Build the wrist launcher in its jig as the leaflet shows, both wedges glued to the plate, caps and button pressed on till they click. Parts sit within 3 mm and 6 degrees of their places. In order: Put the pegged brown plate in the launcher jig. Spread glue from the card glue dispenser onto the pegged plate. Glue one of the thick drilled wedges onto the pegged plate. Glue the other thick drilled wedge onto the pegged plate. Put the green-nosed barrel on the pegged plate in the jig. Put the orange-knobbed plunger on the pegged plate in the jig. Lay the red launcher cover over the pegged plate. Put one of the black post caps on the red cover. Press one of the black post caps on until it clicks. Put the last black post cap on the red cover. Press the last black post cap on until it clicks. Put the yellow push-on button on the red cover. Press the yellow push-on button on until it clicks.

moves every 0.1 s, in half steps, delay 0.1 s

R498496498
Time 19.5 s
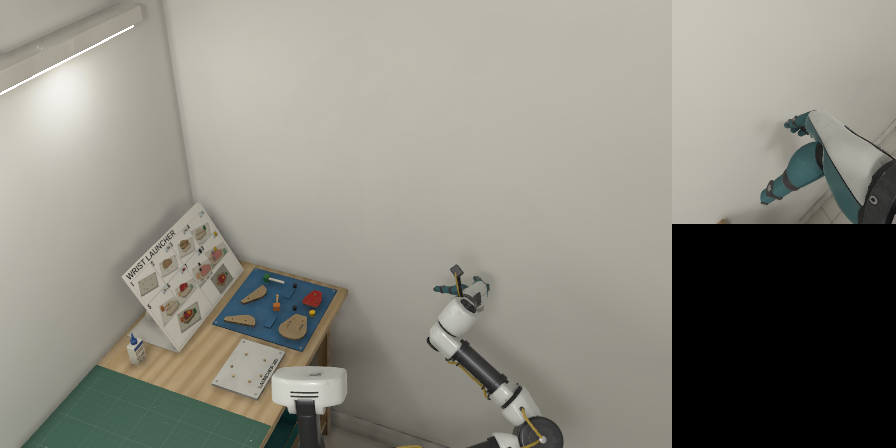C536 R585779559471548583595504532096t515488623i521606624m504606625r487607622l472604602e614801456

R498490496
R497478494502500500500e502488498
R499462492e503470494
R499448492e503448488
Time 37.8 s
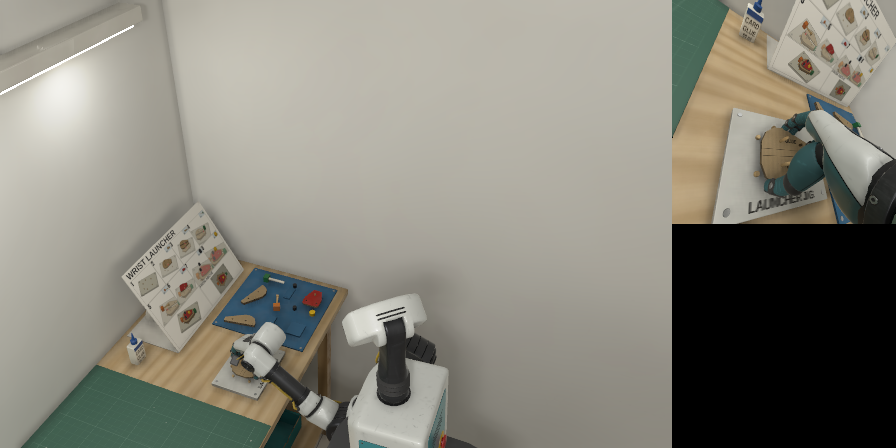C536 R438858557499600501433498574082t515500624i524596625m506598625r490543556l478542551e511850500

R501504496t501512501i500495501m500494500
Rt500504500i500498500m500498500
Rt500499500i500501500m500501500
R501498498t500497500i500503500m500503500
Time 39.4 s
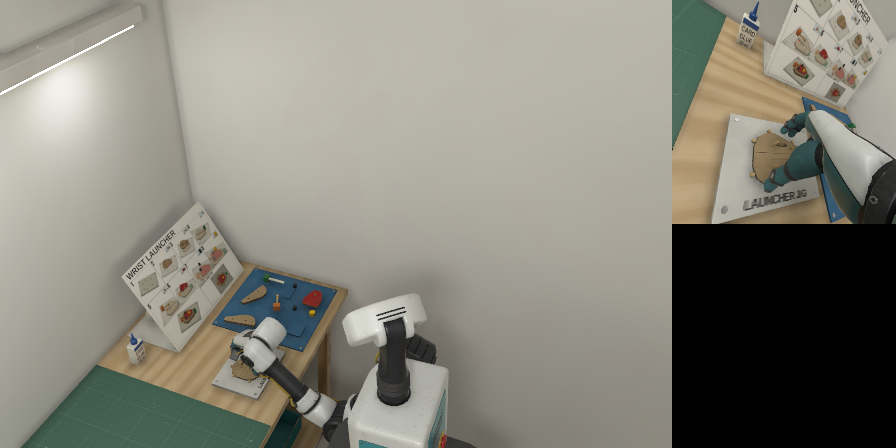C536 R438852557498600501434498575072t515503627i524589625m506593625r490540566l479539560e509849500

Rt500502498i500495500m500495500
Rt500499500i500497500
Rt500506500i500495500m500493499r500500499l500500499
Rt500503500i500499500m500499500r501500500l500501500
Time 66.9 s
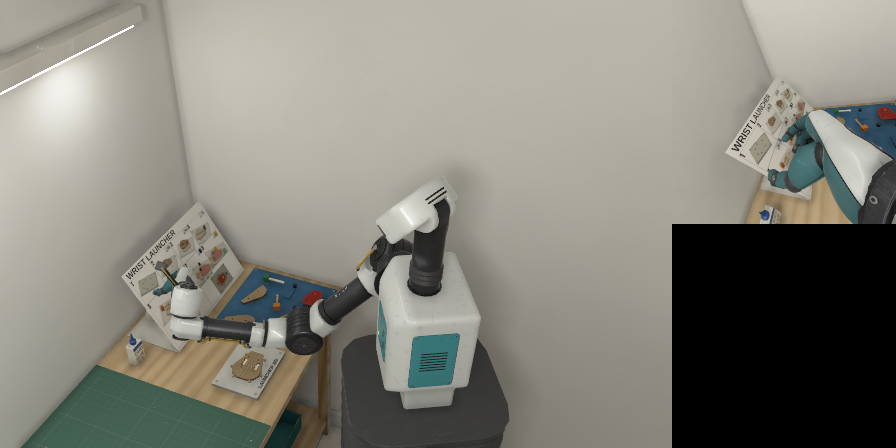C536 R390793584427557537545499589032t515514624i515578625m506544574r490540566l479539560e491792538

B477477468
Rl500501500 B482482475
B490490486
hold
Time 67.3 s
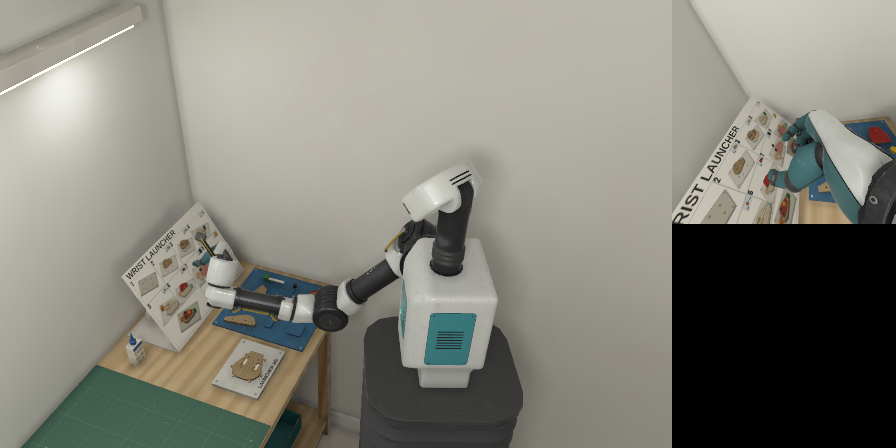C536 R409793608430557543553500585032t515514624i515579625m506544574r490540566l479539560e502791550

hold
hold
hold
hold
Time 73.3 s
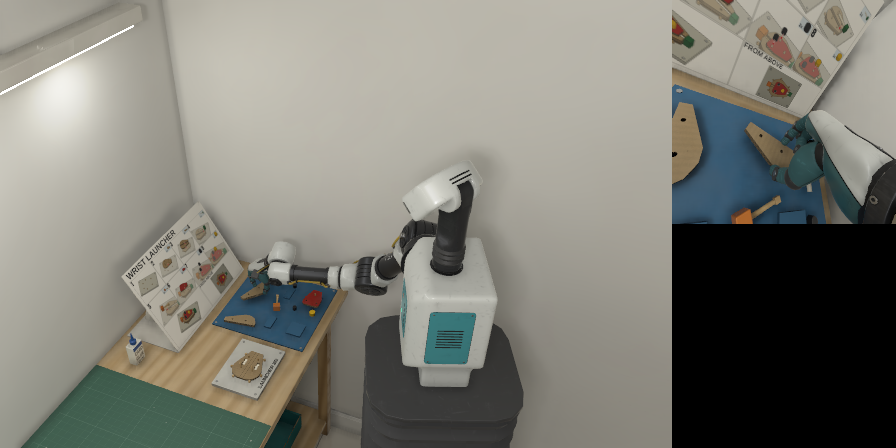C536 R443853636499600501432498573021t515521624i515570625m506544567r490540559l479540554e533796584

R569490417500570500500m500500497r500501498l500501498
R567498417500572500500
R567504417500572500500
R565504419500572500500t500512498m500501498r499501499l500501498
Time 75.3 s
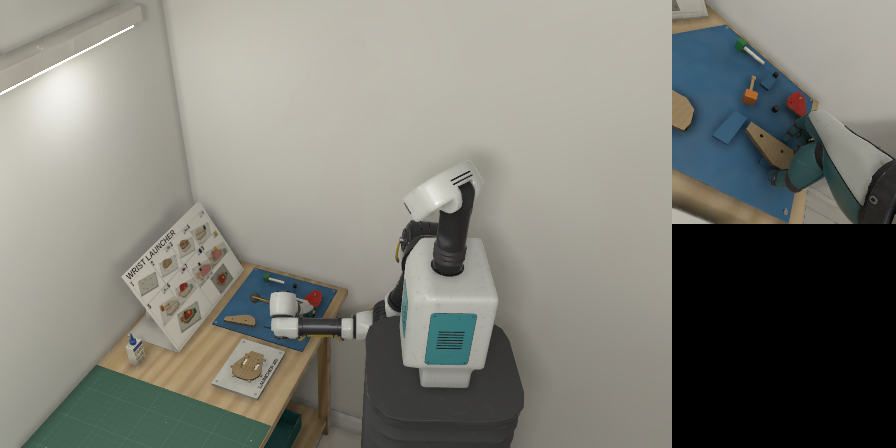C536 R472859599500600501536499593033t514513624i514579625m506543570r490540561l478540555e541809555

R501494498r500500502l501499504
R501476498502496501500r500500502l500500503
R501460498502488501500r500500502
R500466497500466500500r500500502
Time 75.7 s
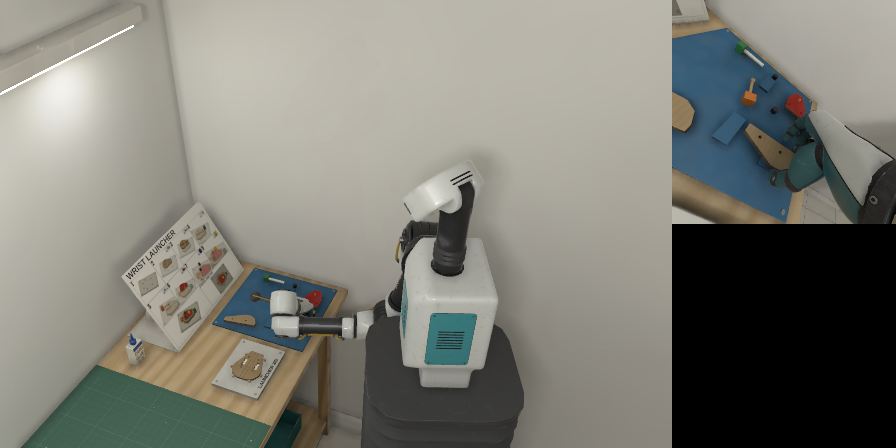C536 R472855599500600502533498594033t515514625i514579626m506543574r490540564l478539559e542810556

R500482497500446500500r500500502
R501492498501436498500
R501494498500432500500
R501496498500432500500
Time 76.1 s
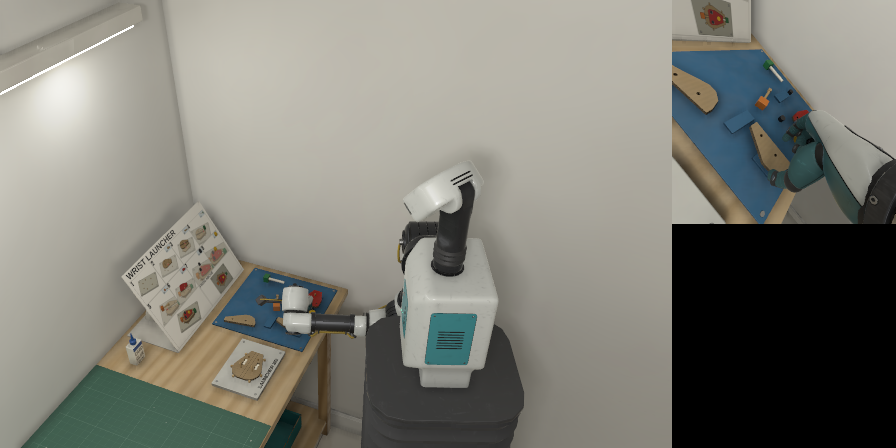C536 R472853599500600501492499600033t515514625i514579626m506543574r490540566l478539559e553810558

R501496498502432501500
R500496497502432501500
R500496497500432500500
R500496497500434500500
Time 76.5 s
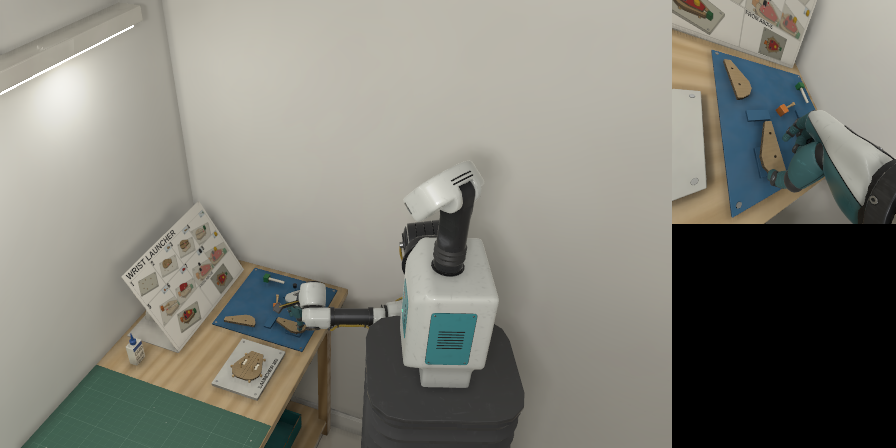C536 R472853599499600502451498587033t515514625i514579626m506543574r490540566l478539559e563809564

R500496497499434502500
R500496497499432502500
R498496499500434500500
R498496499500434500500
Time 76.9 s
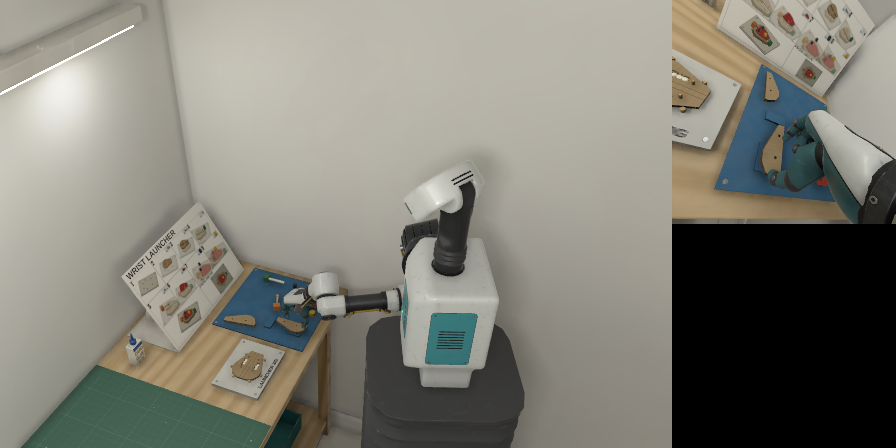C536 R472852599498600501417498555033t515514625i514579626m506543574r490540566l478539559e573802577

R498496499500434500500
R500496497500432500500
R500496500498434499500
R500496500497434500500
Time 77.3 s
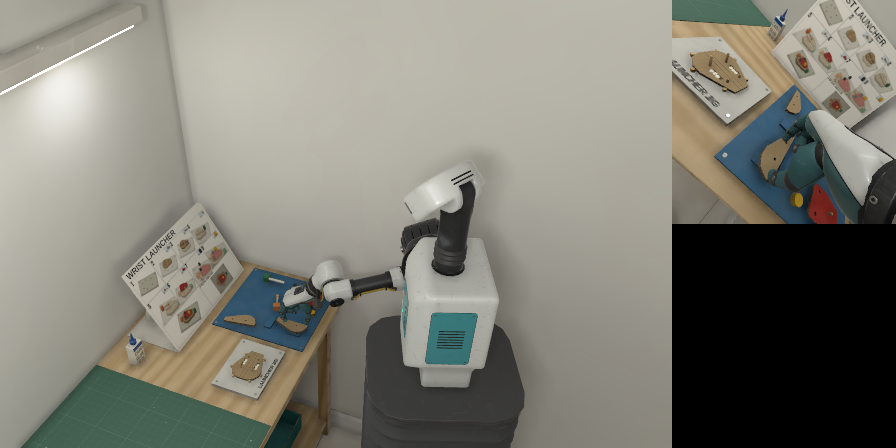C536 R472852599498600501401498511033t515514625i514579626m506543574r490540566l478539559e576792592

R500498500499434502500
R498498499500432500500
R497496500500434497500
R497494500500432497500
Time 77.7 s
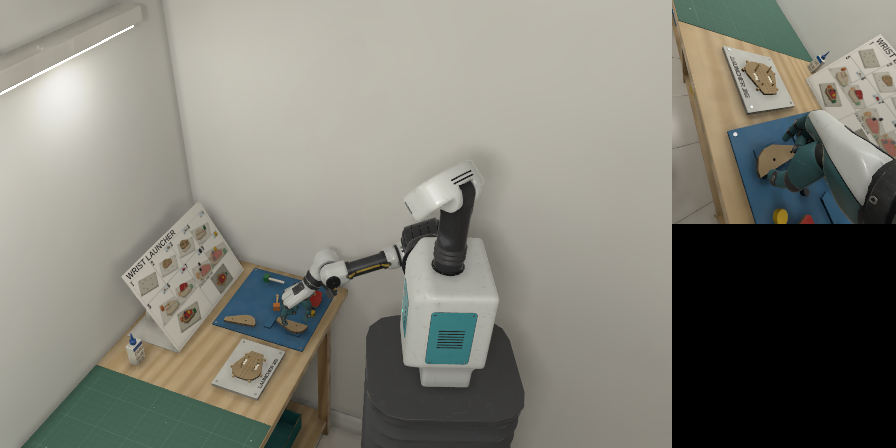C536 R472852599498600500407498464033t515514625i514579626m506543574r490540566l478539559e573781604

R498494499498432499500
R498494499498432499500
R498494499500434500500
R498494496500440500500
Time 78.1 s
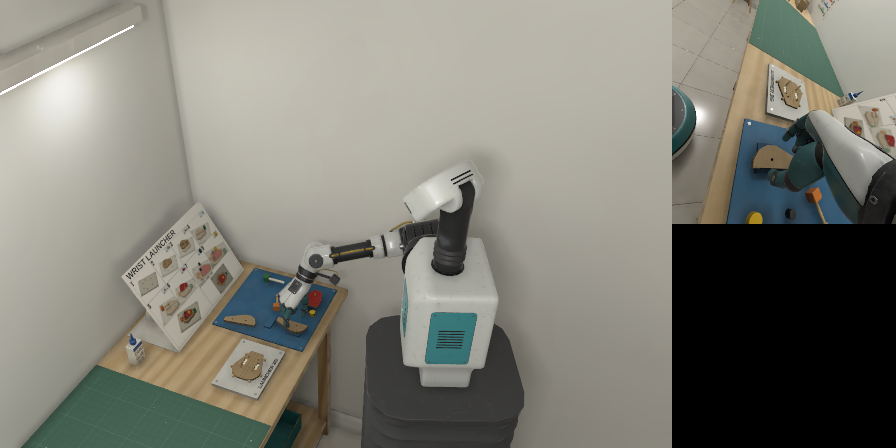C536 R472852599499600499433498426033t515514625i514579626m506543574r490540566l478539559e563779607

R500496497498450499500
R500496497498464499500
R500496497500478500500
R501496498500490500500
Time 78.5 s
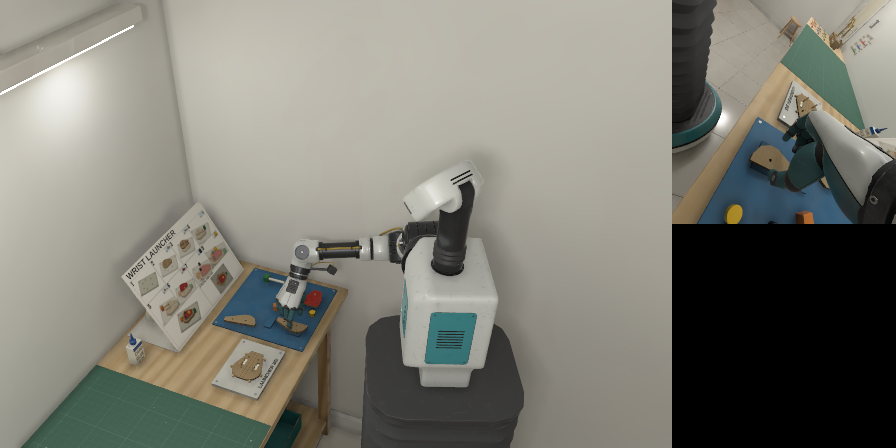C536 R472851599499600498460498408033t515514625i514579626m506543574r490540566l478539559e554783604

hold
R500498500
hold
hold
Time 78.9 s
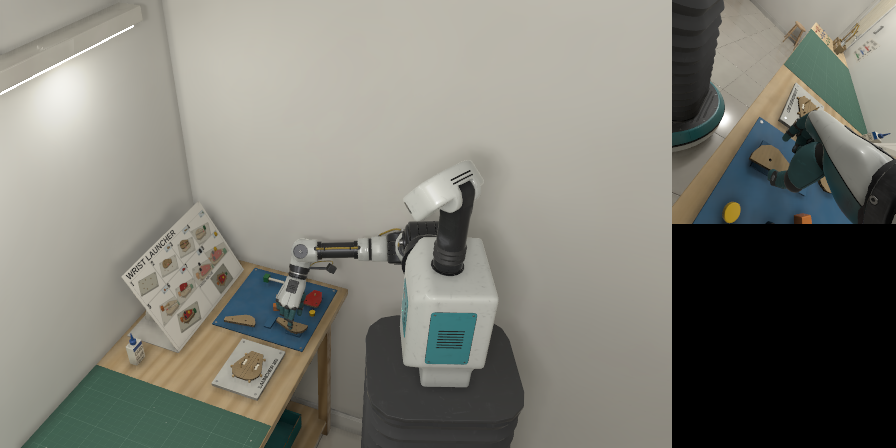C536 R472851599499600498462497407033t515514625i514579626m506543574r490540566l478539559e553784604

hold
hold
hold
R500498497
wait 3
R503518497501498498500
R504536495
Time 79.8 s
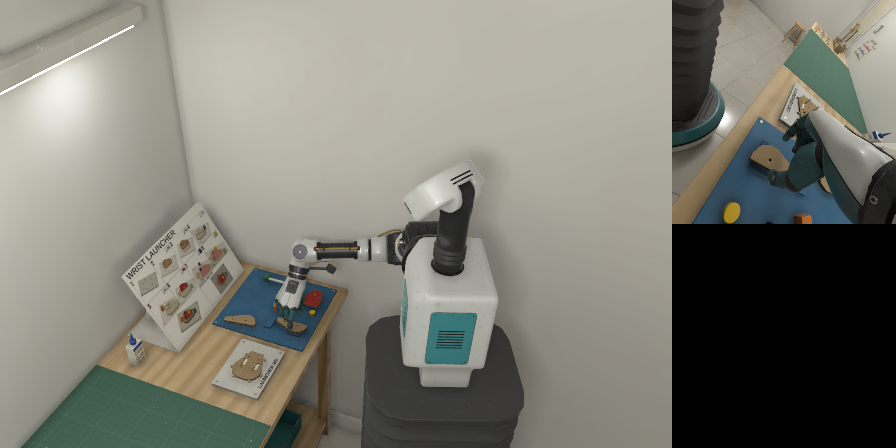C536 R472852599499600498462498407033t515514625i514579626m506543574r490540566l478539559e553784603

R502534494
R500522497t500505500i501495500
R498510499
R500504500t500505500i500494500
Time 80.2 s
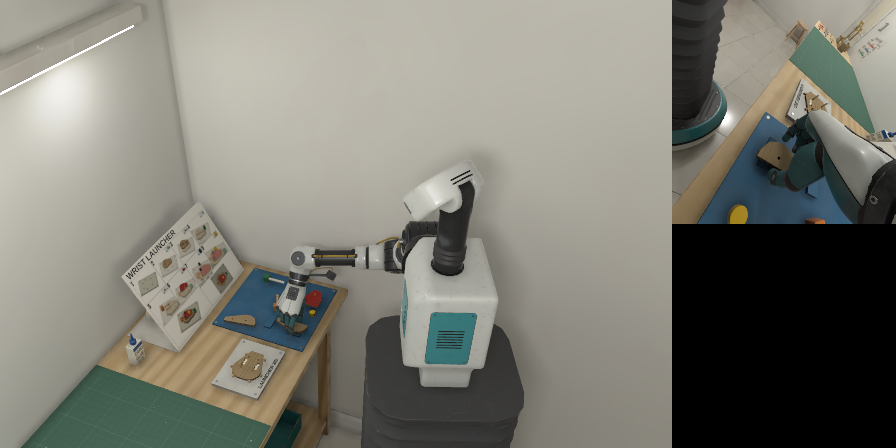C536 R472858598500600498463498407029t515516625i515577626m506543574r490540566l478539559e551788599

R501500498t500504500i500495500
Rt500504500i500495500
Rt500504500i500494500
Rt500501500i500498500
Rt500506499i500494499m500500499r500500499
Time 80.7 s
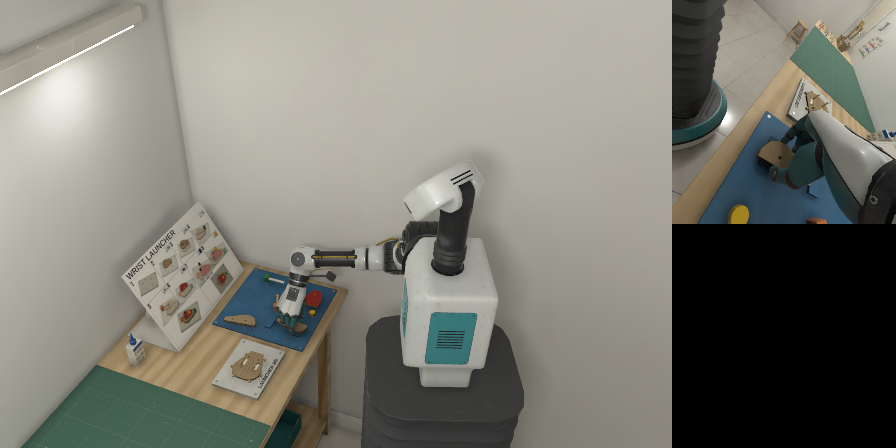C536 R472859598499600498463498407023t515519625i515571626m506543574r490540566l478539559e551788599

Rt501511498i501491498m500500497r500500497l501500497
Rt501513497i501489497
Rm500500497r500500497
Rt501513498i502487497m500500497r500500497l501501498
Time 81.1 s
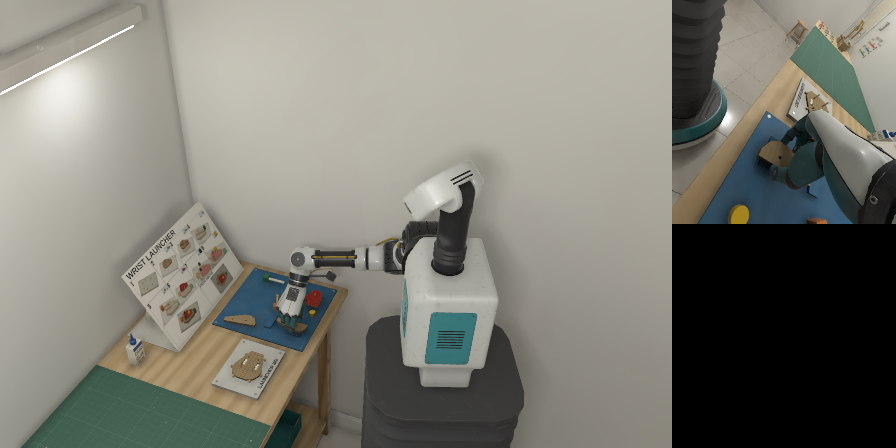C536 R472859598500600498463498407021t515521624i515570625m507543571r490540563l479539557e551788599

R500484497m500500497l501501498
R500460497m500500497r500500497l500500498
R498446499m500500497r500500497l500500498
R500448497
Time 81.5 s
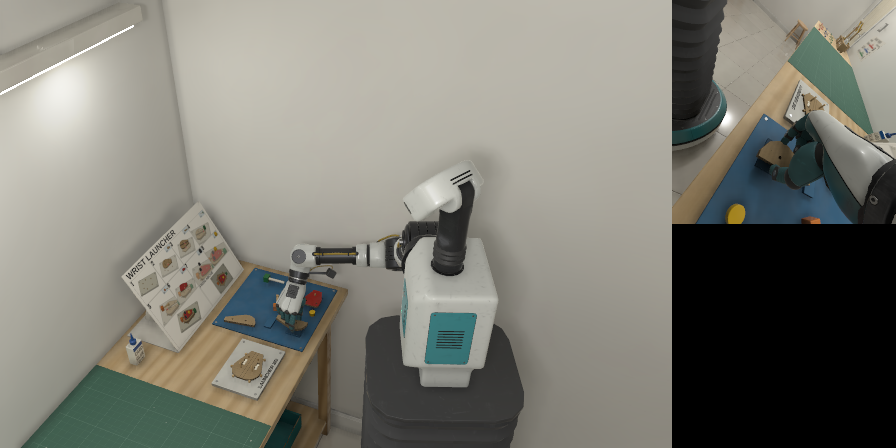C536 R472854598499600498463498407021t515521625i515570625m507544567r490540560l479540554e552787601

R501464498m500500497r500501498l500501498
R501480498
hold
R500498497m500501499r499501499l500501499
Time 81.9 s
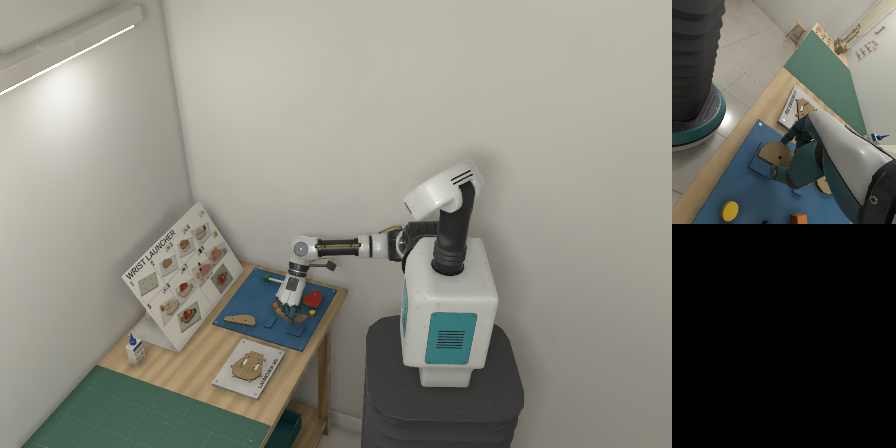C536 R472848598499600498463498407021t515521625i515570625m507544564r490541557l479541552e554782605

hold
B500500501
Rm500501499r500502499 B500498509
B501494525
B501490542
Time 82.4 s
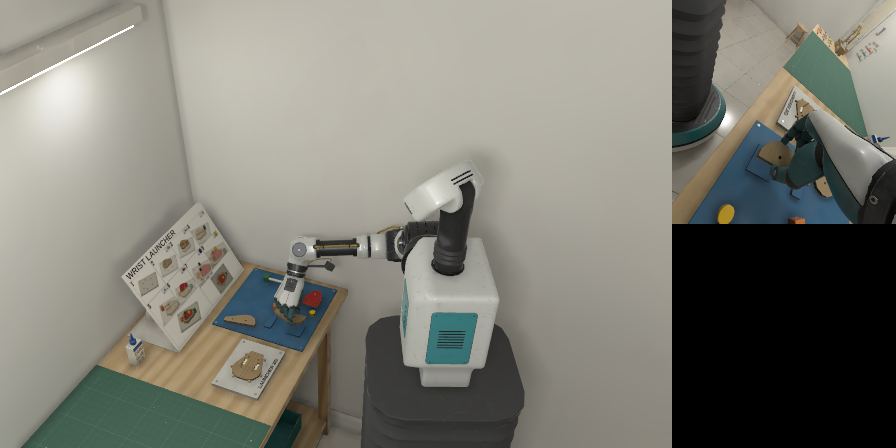C536 R469848596499600498466498406022t515521625i515570625m507545563r490543556l478542551e550782606

B502488554
B503486562
B503485564
B502486562
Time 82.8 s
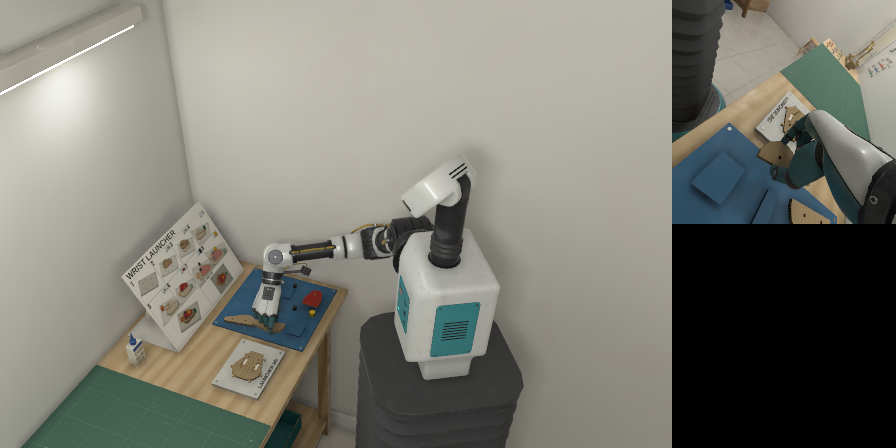C536 R451849585500600498484498401022t515521625i515570625m507545562r490543556l478542551e529782609

B501488553
B501491539
B501495523
hold
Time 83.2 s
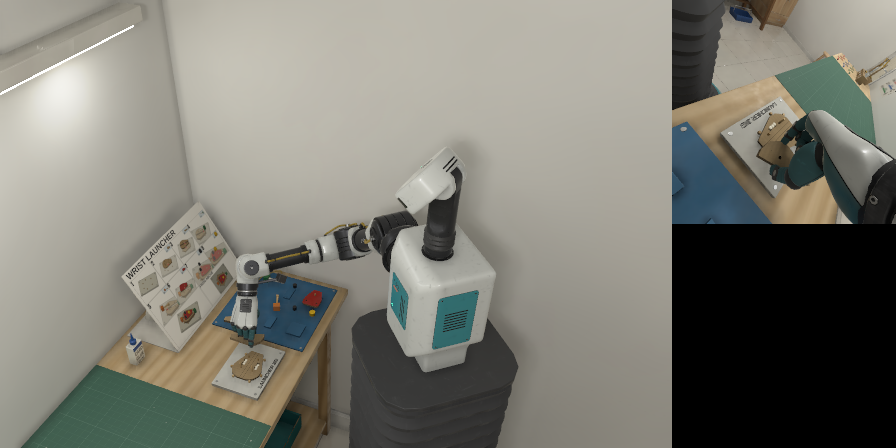C536 R440849575500600498496498400022t515521625i515570625m507545562r490543556l478542551e516782608

hold
hold
hold
hold
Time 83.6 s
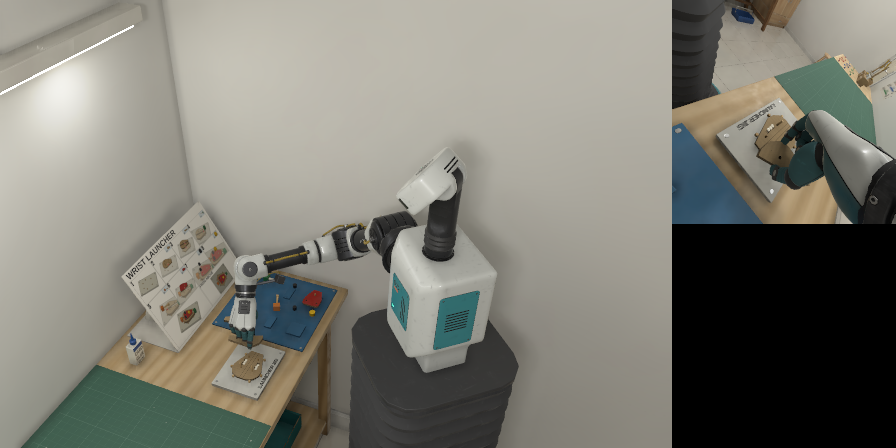C536 R440848574500600498496498400022t515521625i515570625m507545562r490543556l478542551e514782608

hold
hold
hold
R499496494500514500500
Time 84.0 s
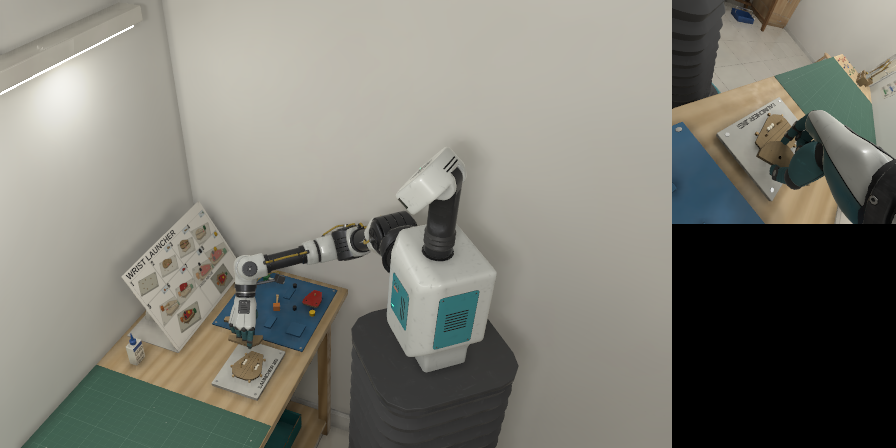C536 R440849575500600498496498400022t515521625i515570625m507545562r490543556l478542551e514782608

R497496490500528500500
R496496484500546500500
R494496481501560502500
R493496479501568502500
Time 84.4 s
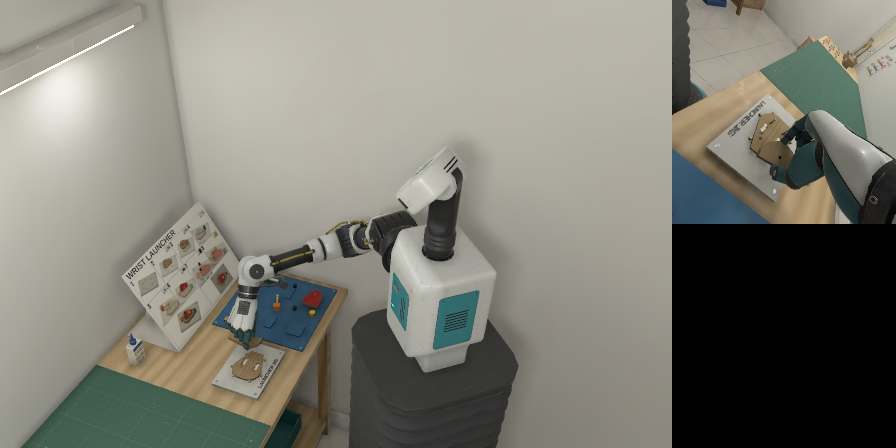C536 R439848573500600498473499404022t515521625i515570625m507545562r490543556l478542551e518781611

R492496477500570500500
R491496475498572501500
R490496474499570503500
R491496475501570502500
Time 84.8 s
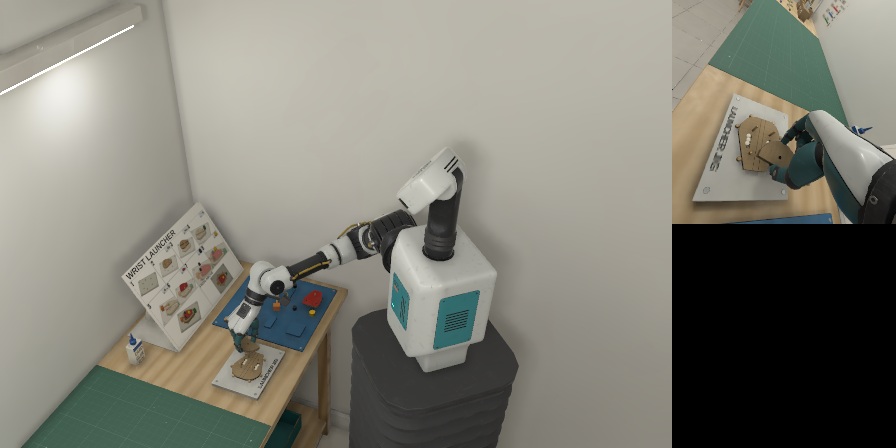C536 R437848569500600498430499428022t515521625i515570625m507545562r490543556l478542551e526782611

R489496476501570502500
R489498476500570500500
R489498476502570499500
R490498478502572499500
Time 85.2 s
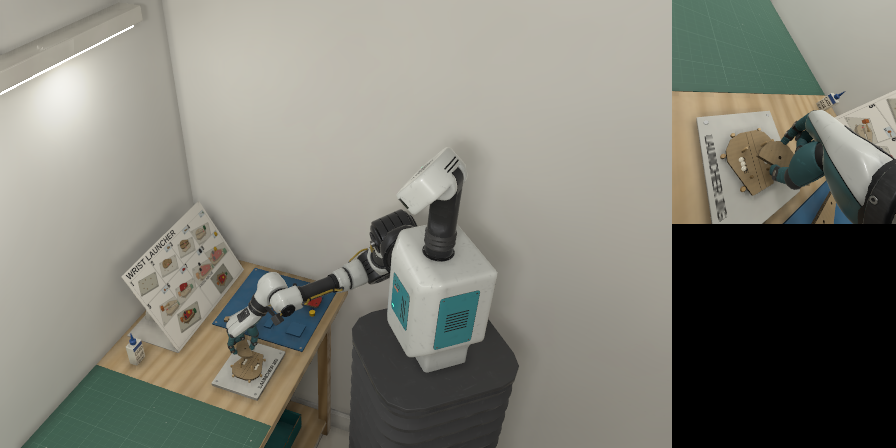C536 R435848564499600498403498475022t515521625i515570625m507545562r490543556l478542551e535799594

R490498478503572501500
R490498478503568501500
R490498478502562499500
R493502483502550499500
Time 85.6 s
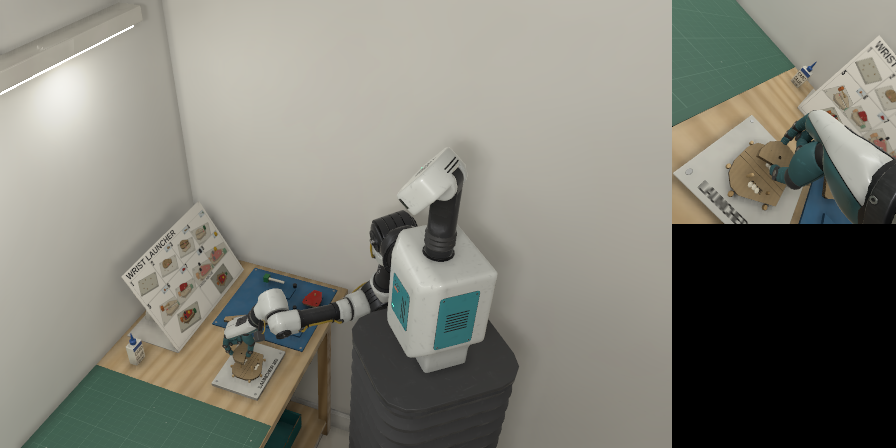C536 R433848561498600499402498518022t515521625i515570625m507545562r490543556l478542551e536807577

R495506487502538499500
R498508492502520499500
R500508496
R502506499
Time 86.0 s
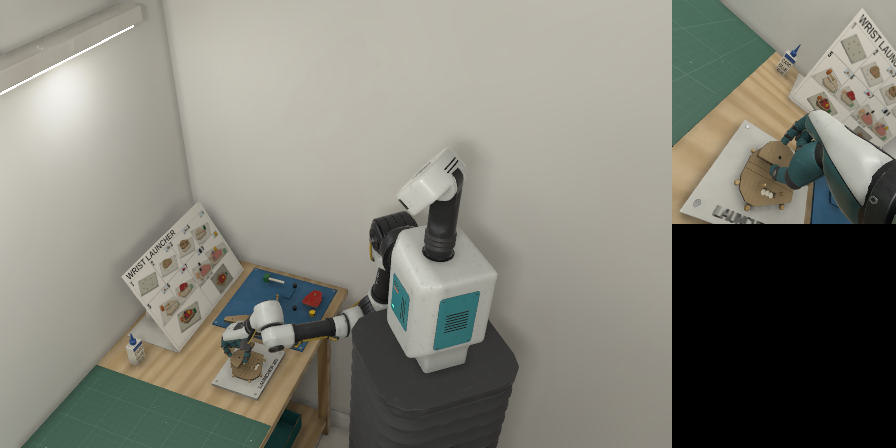C536 R431849559498600500408499539022t515521625i515570625m507545562r490543556l478542551e534811564

hold
hold
R501500497
hold
hold
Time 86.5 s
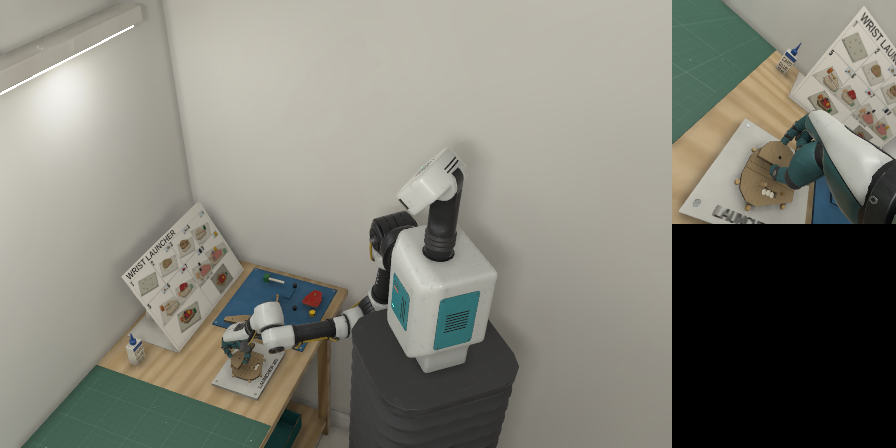C536 R432850559499600500408499539022t515521625i515570625m507545562r490543556l478542551e534811564

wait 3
R501502497500502500500
R501506497
R501508497
R502506499
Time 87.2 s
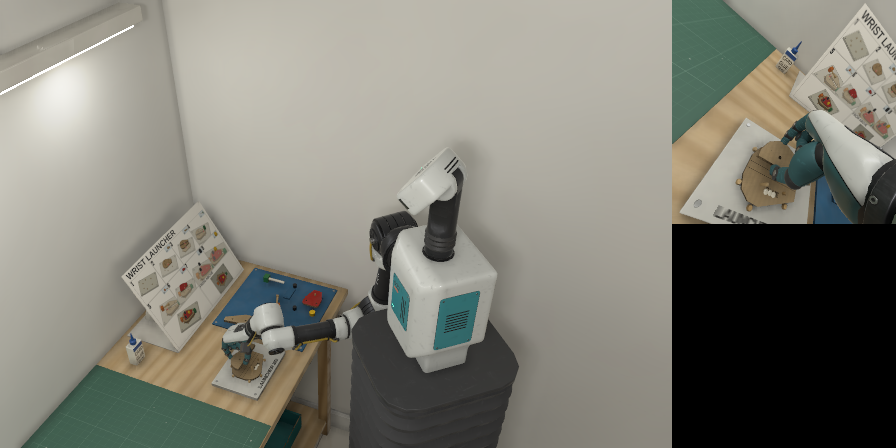C536 R432851559499600500408499540022t515521625i515570625m507545562r490543556l478542551e534811563

hold
hold
hold
R499508498t502513497
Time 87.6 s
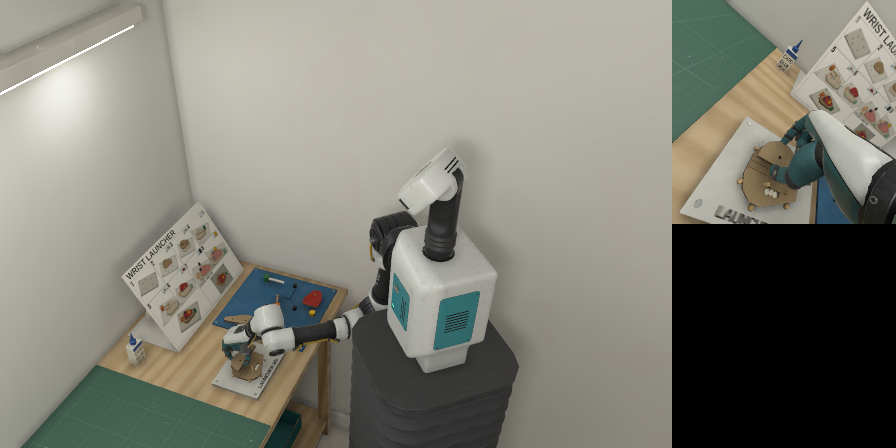C536 R432852559499600500408499540022t515521625i515570625m507545562r490543556l478542551e534811563

R499516498
R499516498
R501514497
R501512497
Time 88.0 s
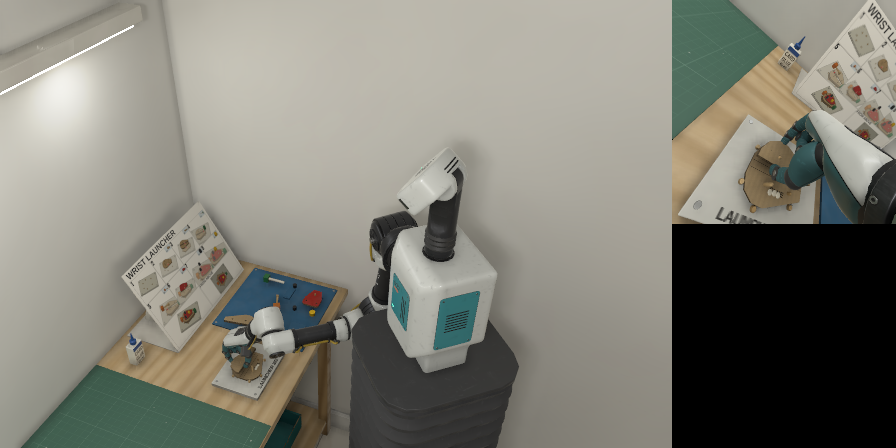C536 R432855559499600500408499540022t516521624i515570625m507545562r490543556l478542551e534811563

R502510499t501509498i501490498
Rt500503500i500497500
Rt500499500i500501500
R501498497t500497500i500503500
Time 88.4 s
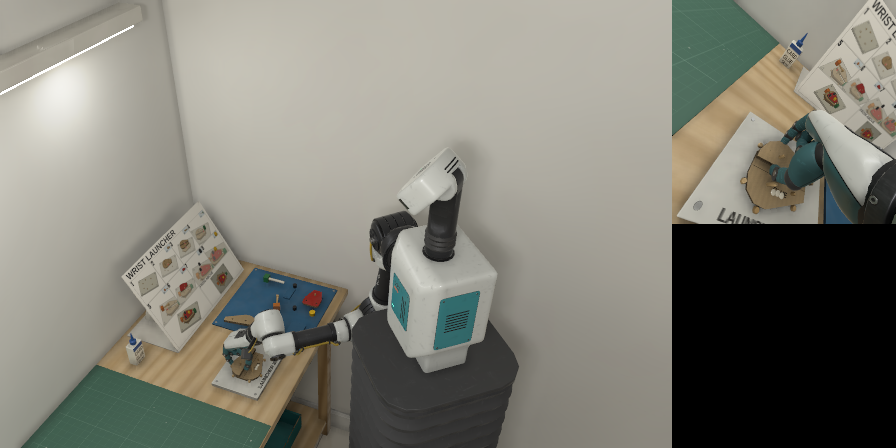C536 R432857559499600500408499539022t515521624i515571626m507545562r490543556l478542551e534811562

Rt500496500i500504500
hold
Rt500496500
Rt501496500
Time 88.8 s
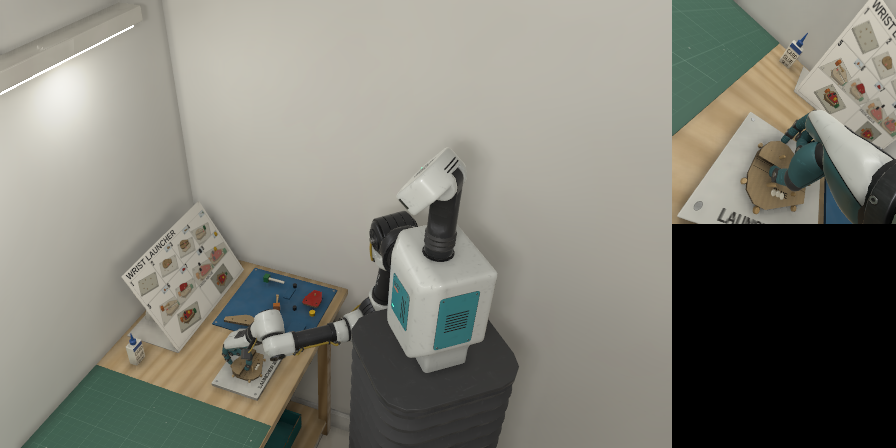C536 R432857559499600500408499540027t515518624i515575626m507545562r490543556l478542551e534811562

Rt501496500
Rt501495500
hold
Rt501495500
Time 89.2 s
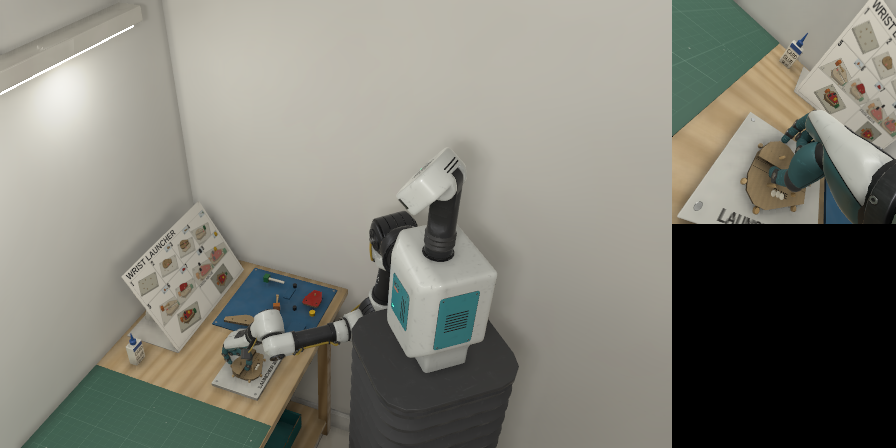C536 R432857559499600500408499539028t515517624i515575626m507545562r490543556l478542551e534811562

hold
hold
R502474499
R500454504500496500500t501493501i500504500m500499502r500499502l500499501
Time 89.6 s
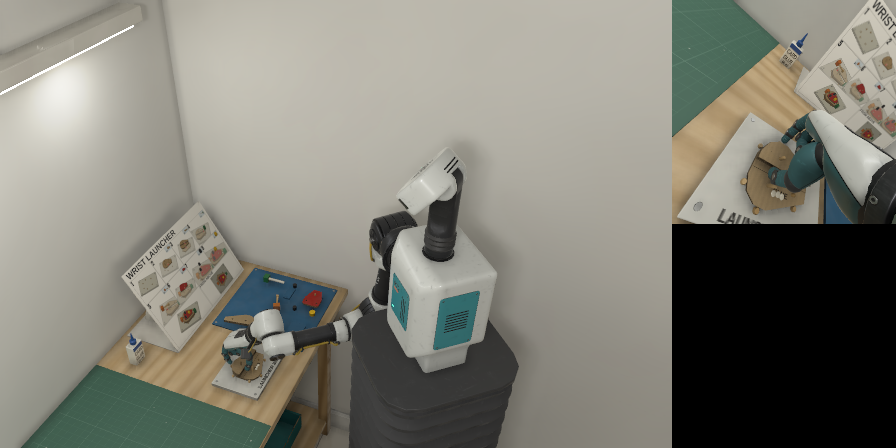C536 R432857559499600500408499539029t516516624i515575626m507545562r490543556l478542551e534811562

R485448531500474500500t500496501m500498507
R472460557502452499500t499501500m500498507r500498506l501498505
R463472573500438500500t499504500m500499507r500499504l501499504
R464486578500434500500m500500505
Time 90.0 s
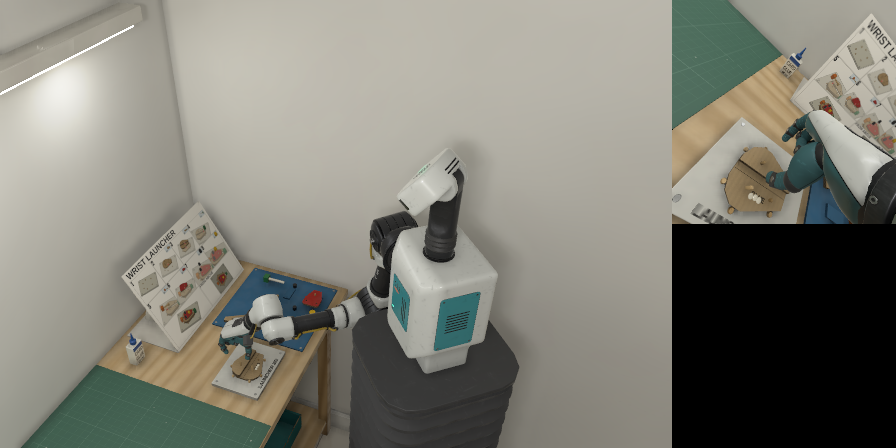C536 R429849564499600500403499524035t516511625i515579626m507543568r490541559l478540553e532807575

R467492576500434500500m500501504r500500502l500500502
R472492573500436500500
R480492566498438501500r500500502l500500502
R490492563498440501500r500500502l500500502
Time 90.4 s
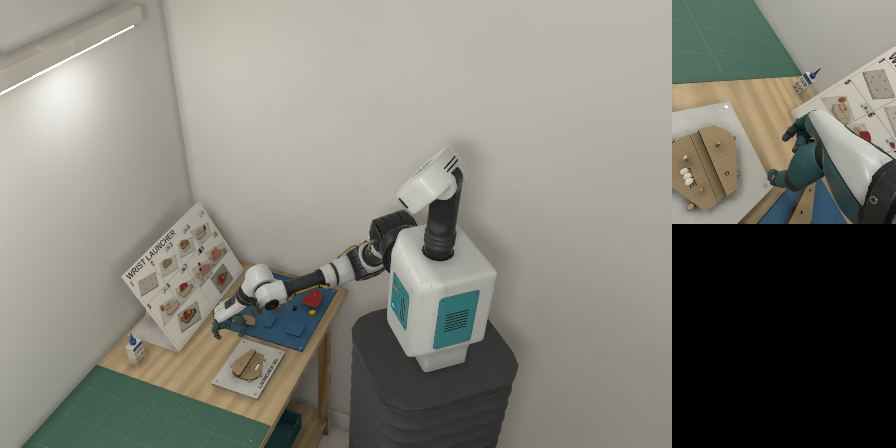C536 R423847581500600500403500478032t516514625i515579626m507544574r490541563l478539557e525791602

R499492560498440501500r500500502
R506492559500440500500r500500502
R514492557498438501500l501500501
R522492552498436501500
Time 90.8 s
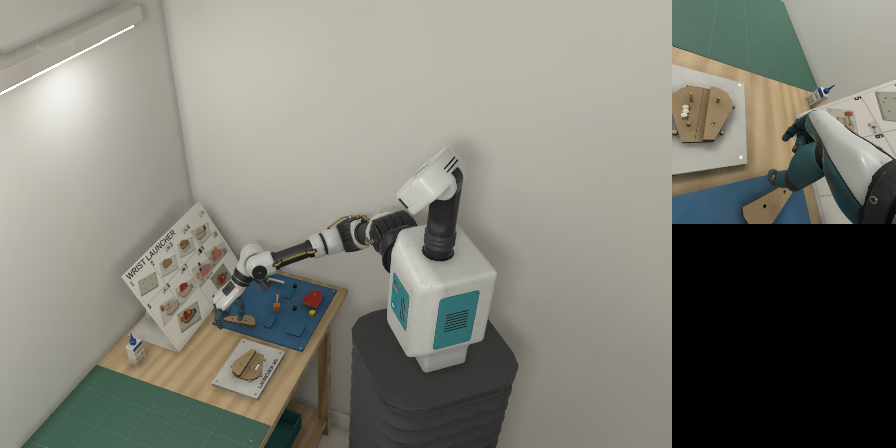C536 R423847593500600500421500439032t515514625i515579626m507544574r490541565l478539559e518776614

R531492551498434501500
R535492549500434500500
R531504542500442500500
R526522534499454498500
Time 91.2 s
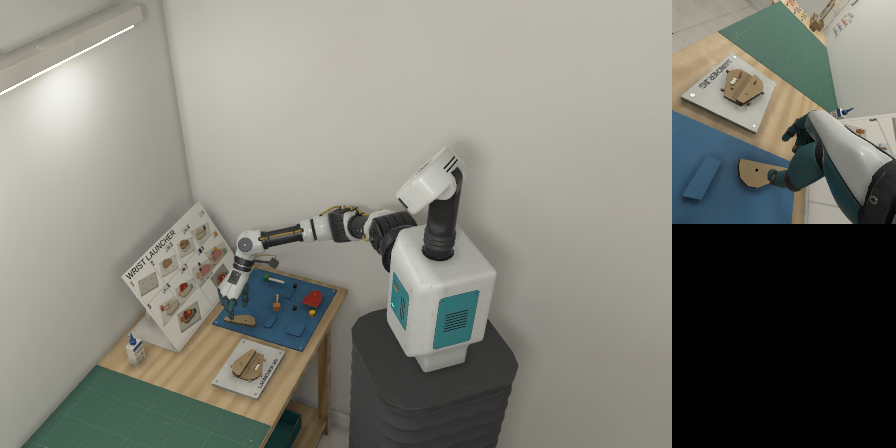C536 R428846604499600499455498411032t515514625i515579626m507544574r490541566l479539560e511770615

R519534517499470498500
R511532503
R505520497
R503508498
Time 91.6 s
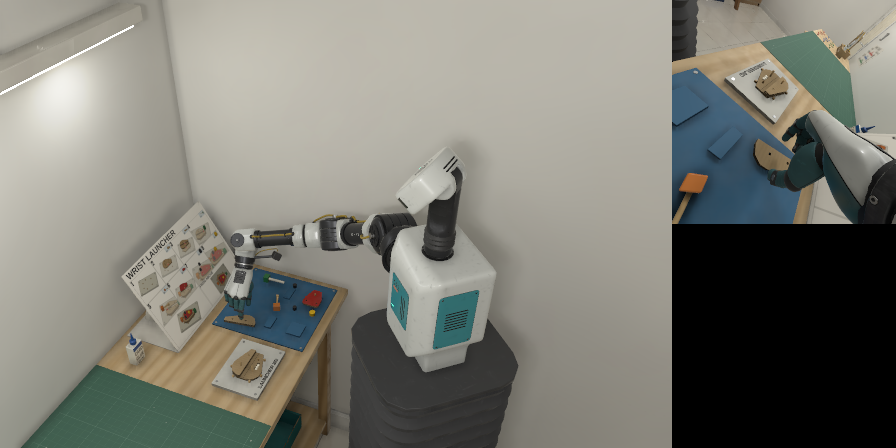C536 R432852609499600498477497403032t515514625i515579626m507544574r490541566l479539560e504776608

hold
hold
hold
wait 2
R504496495
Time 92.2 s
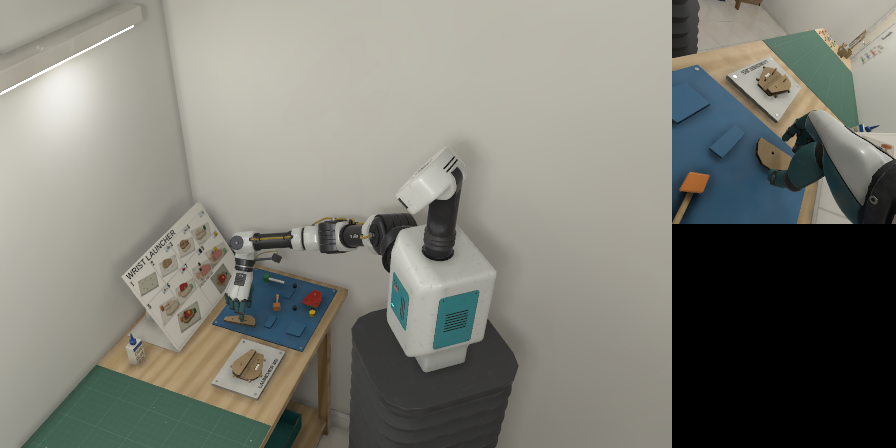C536 R432853609499600498477498403032t515514625i515579626m507544574r490541566l479539560e504776608

R504494495
hold
hold
hold
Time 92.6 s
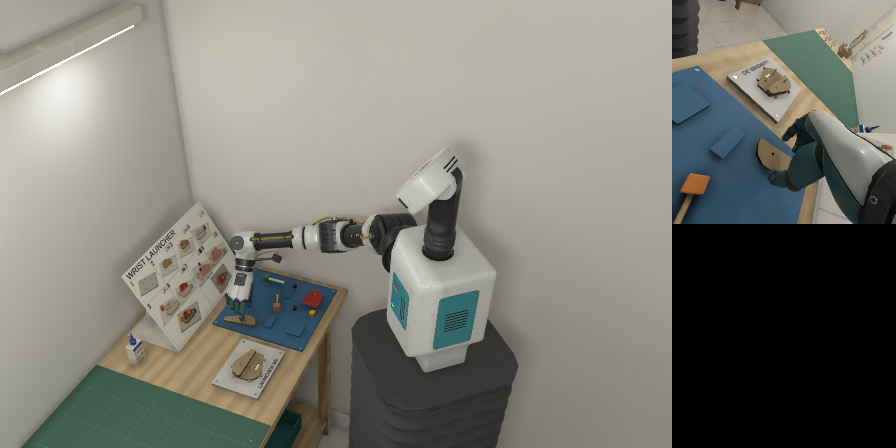C536 R432853609499600498477498403032t515514625i515579626m507544574r490541566l479539560e504776608

R501516497
R501534497500502500500
R502534495
R503520496t500505500i500495500
